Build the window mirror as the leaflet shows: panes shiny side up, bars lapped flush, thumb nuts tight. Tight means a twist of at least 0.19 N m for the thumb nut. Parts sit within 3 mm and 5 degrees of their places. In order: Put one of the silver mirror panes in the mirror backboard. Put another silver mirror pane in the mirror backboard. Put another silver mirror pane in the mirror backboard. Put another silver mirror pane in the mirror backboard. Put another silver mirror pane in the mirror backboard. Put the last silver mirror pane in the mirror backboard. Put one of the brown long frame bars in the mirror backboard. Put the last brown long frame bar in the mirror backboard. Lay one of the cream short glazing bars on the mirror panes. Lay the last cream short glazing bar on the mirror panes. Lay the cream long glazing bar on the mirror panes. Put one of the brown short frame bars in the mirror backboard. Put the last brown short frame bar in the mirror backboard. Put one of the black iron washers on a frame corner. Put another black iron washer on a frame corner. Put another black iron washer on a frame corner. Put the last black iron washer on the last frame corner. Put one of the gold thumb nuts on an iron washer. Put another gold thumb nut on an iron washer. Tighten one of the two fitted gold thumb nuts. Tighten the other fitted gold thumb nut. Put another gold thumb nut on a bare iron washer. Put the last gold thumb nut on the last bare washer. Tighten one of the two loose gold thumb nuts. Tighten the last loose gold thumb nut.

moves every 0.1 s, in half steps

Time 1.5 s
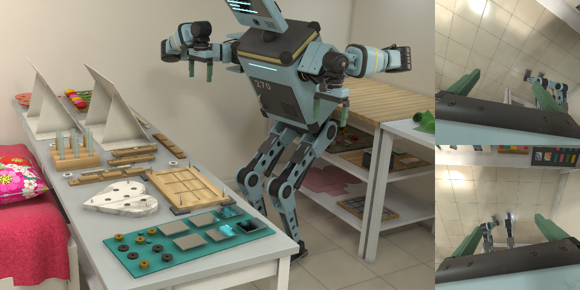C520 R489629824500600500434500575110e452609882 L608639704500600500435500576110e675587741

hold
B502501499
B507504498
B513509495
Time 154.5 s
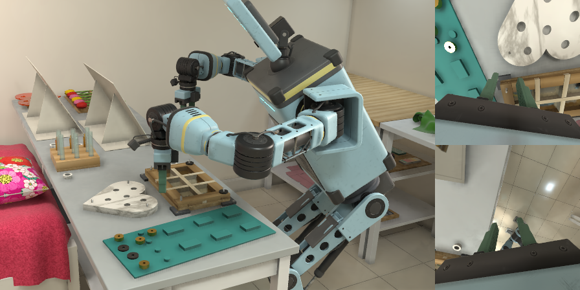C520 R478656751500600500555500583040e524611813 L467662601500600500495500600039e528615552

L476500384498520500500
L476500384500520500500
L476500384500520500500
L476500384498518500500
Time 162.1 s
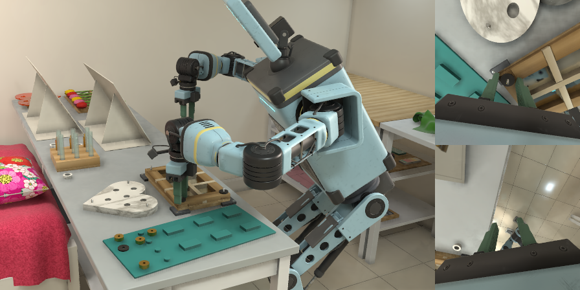C520 R478656751500600500555500583040e524611813 L480672604501600499534500594036e533620549

hold
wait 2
L500484500
L500466500500498500503
L498454496500484500500
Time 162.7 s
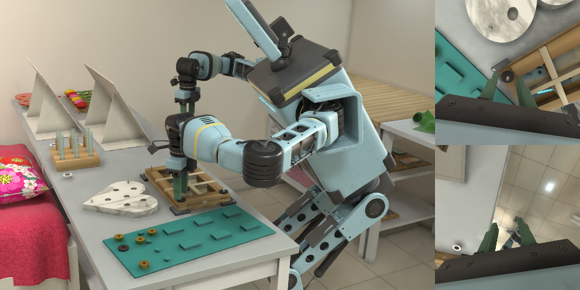C520 R478656751500600500555500583040e524611813 L480667604501600499532500595039e532619549

L492456485500466500500
L473470457500452500500
L460488428500442500500e511486491
L453496414500438500500e511488491
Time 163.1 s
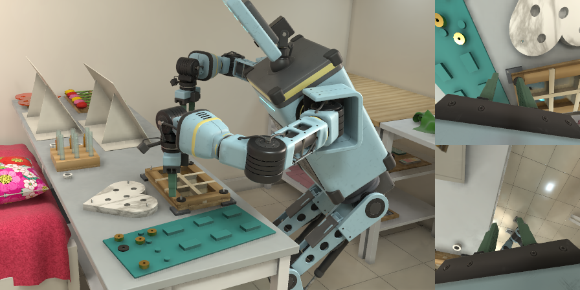C520 R478655751500600500555500583040e524611813 L473662593501600500494500600039e534615547

L451498413500438500500e506496495
L451500415500438500500e500500500
L451502415498438502500e496496502
L451502415498438502500e489494507
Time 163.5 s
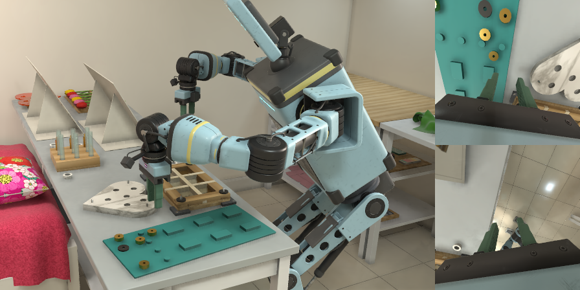C520 R478656751500600500555500583040e524611813 L462662574501600500448500585039e534614547

L453500414500438500500
L453500414500438500500
L453500416498440502500
L456500426498446502500
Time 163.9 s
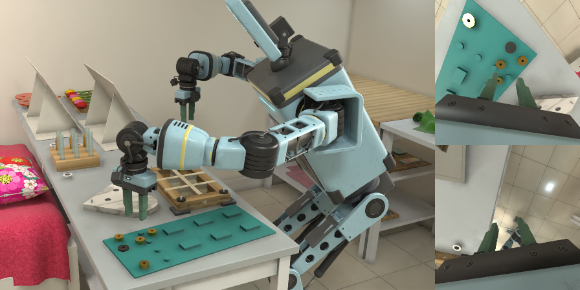C520 R478656751500600500555500583040e524611813 L453662557501600501418500557039e529614551

L463500437498456500500
L473500455498468500500
L481500470498478502500
L488500485498488502500
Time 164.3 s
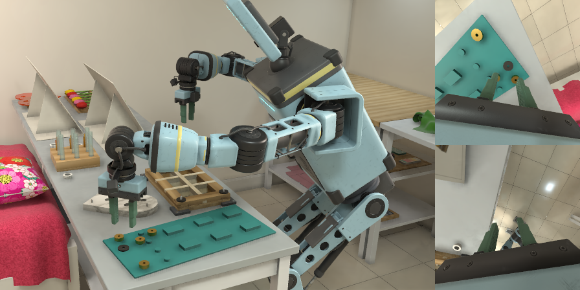C520 R478656751500600500555500583040e524611813 L446662546500600500405500532039e523612557

hold
hold
hold
L500532498500502500500
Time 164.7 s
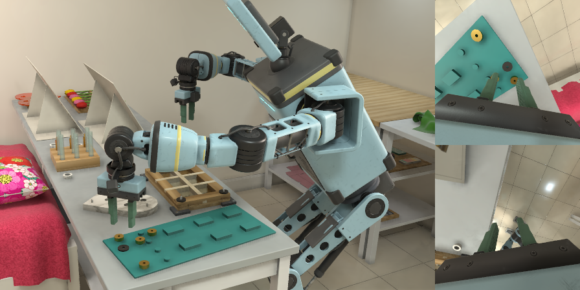C520 R478655751500600500555500583040e524611813 L446662546500600500405500532039e522612558

L500562496500504500500
L500568496
L500556496
L500542498
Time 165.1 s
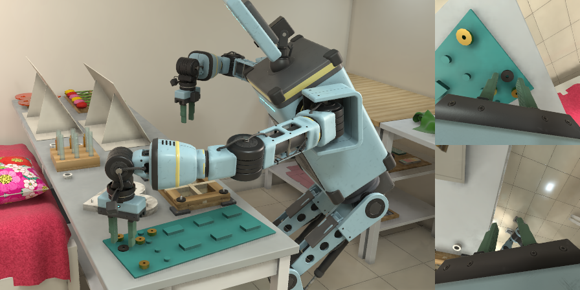C520 R478656751500600500555500583040e524611813 L446676545500600500406500533039e522619558

L500528500
L500512500e500498500
hold
hold
